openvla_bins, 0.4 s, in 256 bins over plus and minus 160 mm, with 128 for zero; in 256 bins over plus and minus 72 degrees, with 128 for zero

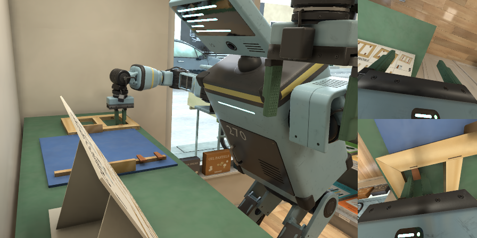R -263 19 1355, -4 96 27, -89 8 -44, 19. L 167 -2 399, -4 97 25, 49 24 -84, 110. Base. Camera 388, 4 -97 -25

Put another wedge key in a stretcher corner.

130 129 126 128 128 128 41 128 128 128 128 128 128 255 128 128 128
